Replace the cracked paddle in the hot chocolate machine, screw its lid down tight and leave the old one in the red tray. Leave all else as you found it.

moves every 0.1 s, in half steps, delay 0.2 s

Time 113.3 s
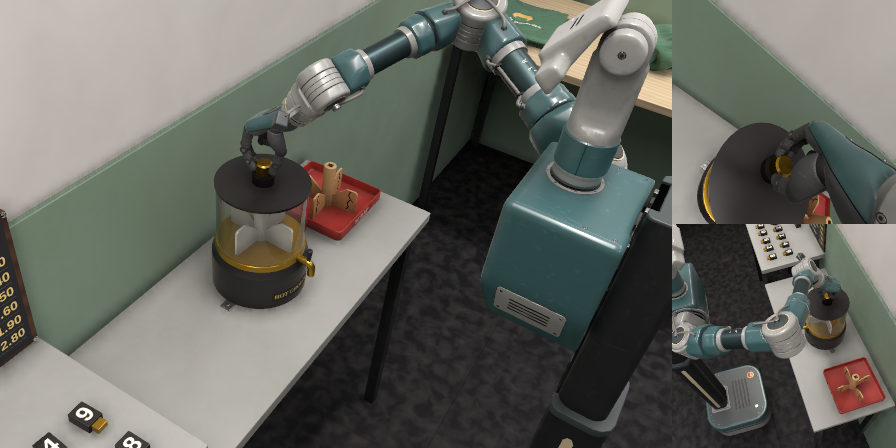C540 R480690519500600500425500566023t515528624i524564625m506567625r490540562l479540556e566619543

R501498497502630499500m499490496l500501498
R502498499502630499500r500501497l500501498
R502498499501630497500
R501498497501628497500i499492498r500501498l500501498
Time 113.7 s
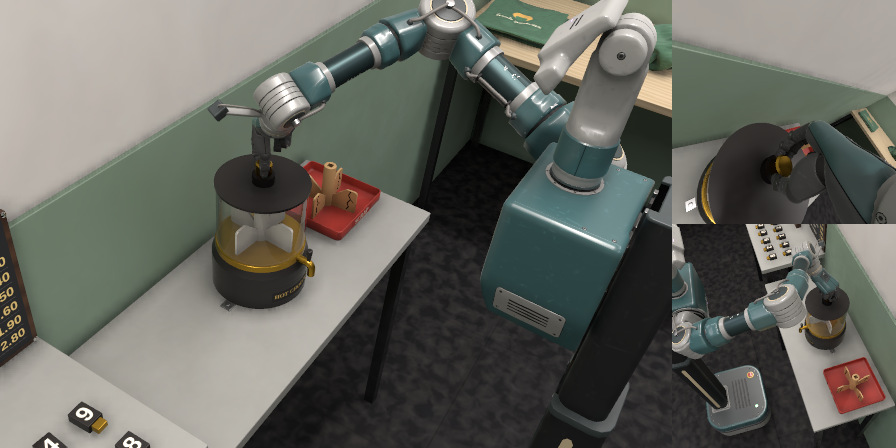C540 R480690519499600500505500600022t515528624i524564625m506566625r490540559l479540553e550622528

R504498498502614499500
R504500498504600498500e459530433
R504500500501586497500t501513496i499494498m500492497r500501499e467506427
R503498496502556499500t500505499i500499500m500498500r500501500
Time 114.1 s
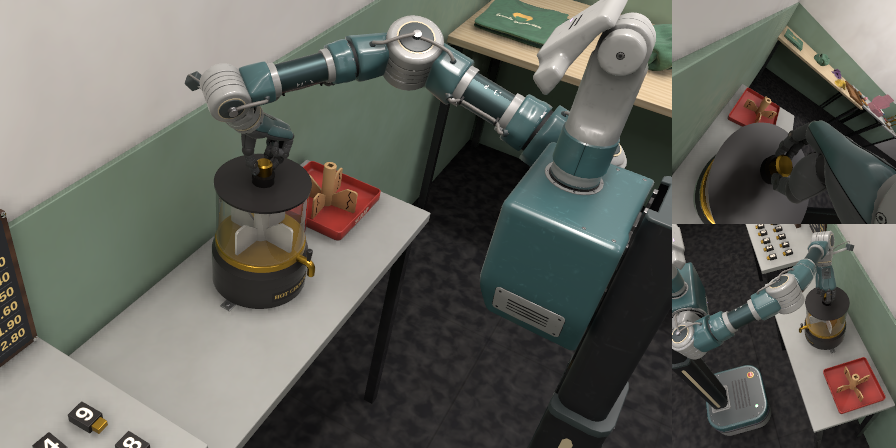C540 R481690519500600500578500563022t515528624i524564625m506566625r490541557l478541551e540631517

R501498497501526502500t499500500i500501500m500501500r500500501e489504472
Rt500499500i500501500m500501500r500499501
Rt500498500i500502500m500502500
Rt501498500i500503500m500502500
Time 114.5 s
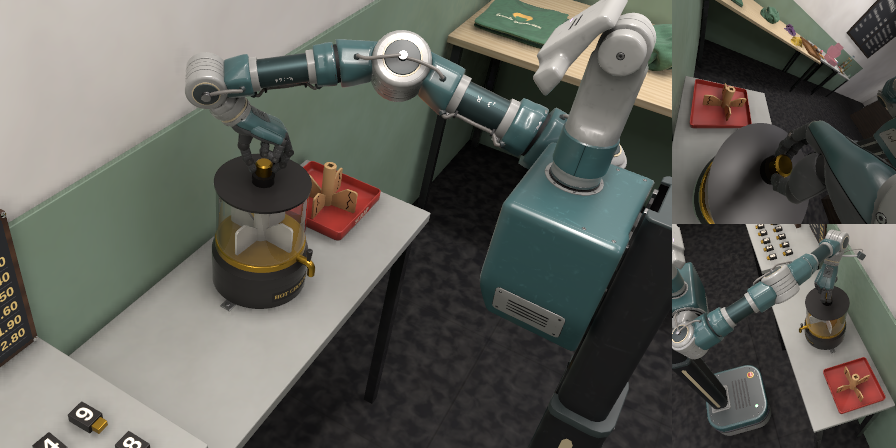C540 R481690519500600500594500533025t514527624i525565625m506568625r490542557l478542551e537630510

Rt500497500m500502500
Rt500498500i500503500r500500501l500499501
R504500498500476500500i499503500r500500503l500500503e506496511
R505500497500434500500r500499504l500499503e517486539
R504498495498400501500l501498504e531478561
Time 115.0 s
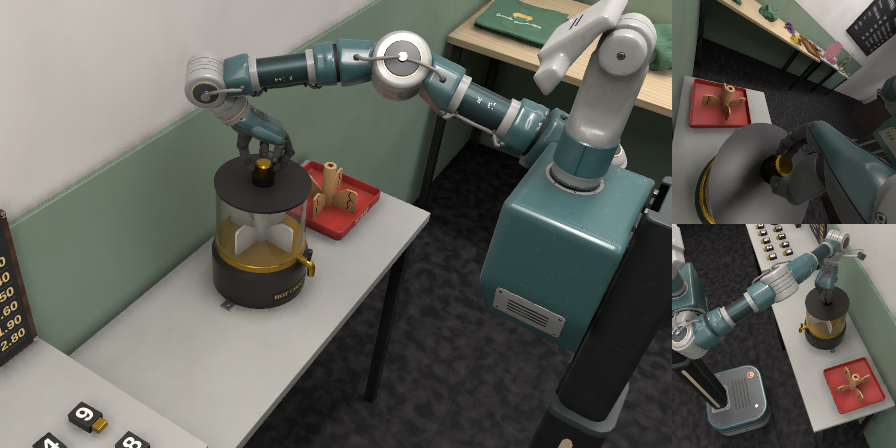C540 R480690519500600500594500534031t515524624i525569625m506571626r491541558l478541552e538629510

R502496495498388501500t500499501l501498505
R500498496498386501500r500500502e544462556
R502498495498386501500e550468562
R502500495498386501500r500500502l500500502
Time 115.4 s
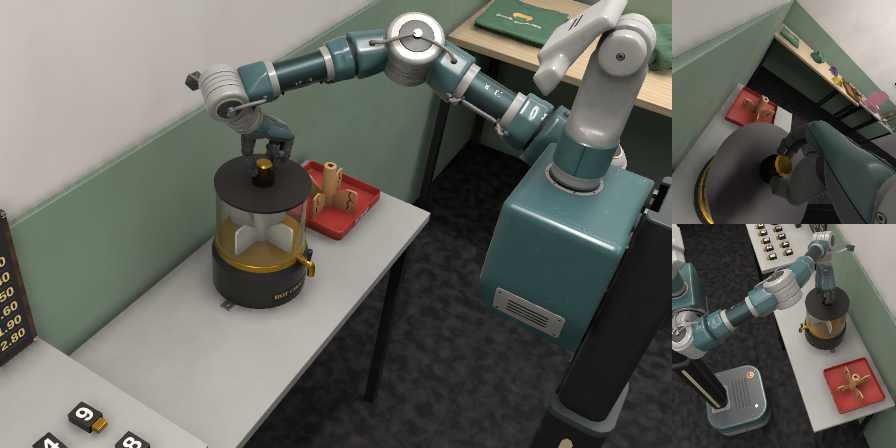C540 R480690519500600500553500585033t514523624i524571625m506571626r491540562l479539557e546622522

R503500496498386501500r499500502
R503498496498386501500
R504500495498388501500r500500502
R503500496498388501500
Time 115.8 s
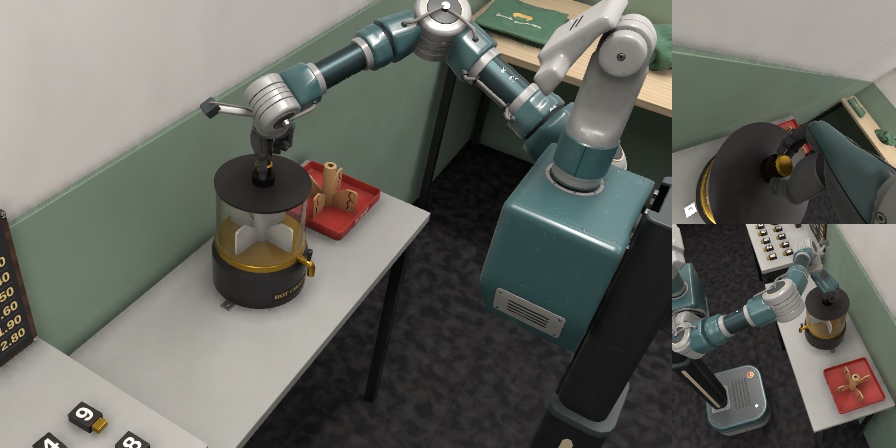C540 R480690519501600500476500597033t514523625i524571625m506571626r490540564l479539560e559618535

R503500496498386501500e575518571
R504500498496390502500
R504500498496400502500
R503502501498414501500t501505500i500497500m501497500
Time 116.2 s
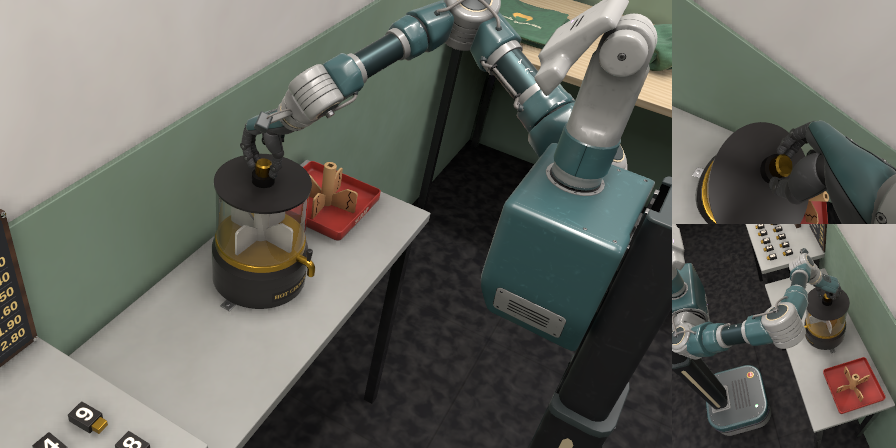C540 R481690519501600501414500551033t514523625i524571625m506571626r490540566l479539560e574620549

R498500501499446503500t501507500i500495500m501494500
R499500498498480501500i500495500
R500500496500502500500t500501500i500495500m500501500
R503500496500508500500t500507498i500498499m500497498
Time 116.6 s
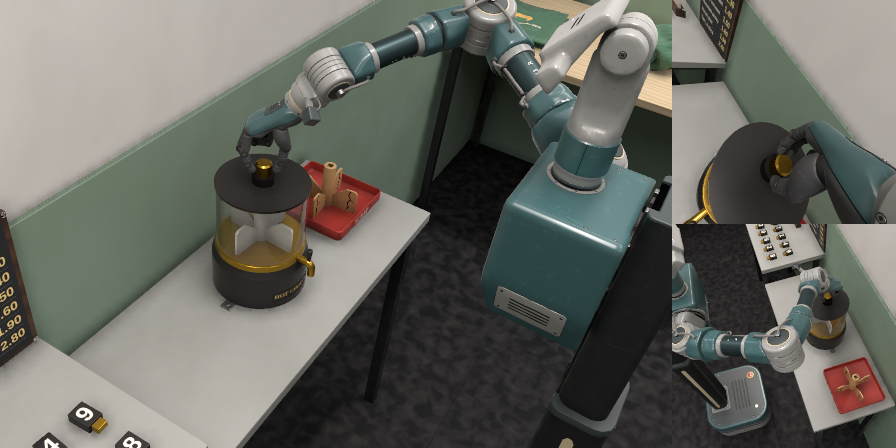C540 R481690519500600500400500504026t515526625i524568626m507568626r490540566l479539560e580625554

R503500496500508500500t501515496i499495498m499493497r500501498l500500498
R503500496499514498500t502520494i499493498m499490497r500500497l501500497
R500500496502542499500t502515496i499493499m499492498
R500500496502576499500t503514496i499493498r500500497l501501497
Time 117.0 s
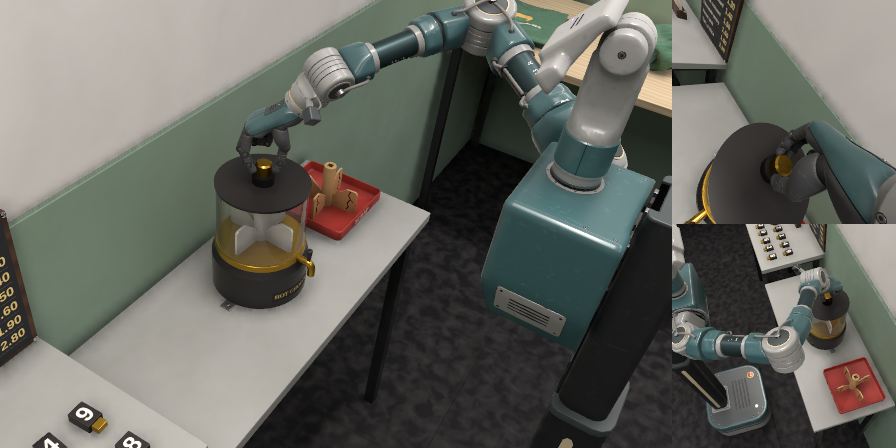C540 R481690519500600500400500508024t514528625i524567625m506568625r490541565l479539559e579625553

R497500495502600499500t503515496m500492497r500500497
R498500496502616499500t503517495i499492498m500491497l500500498
R498500496504626498500t503519494i499491497m500490496r500500497l500500498
R498498496504630498500t503520494l500500498
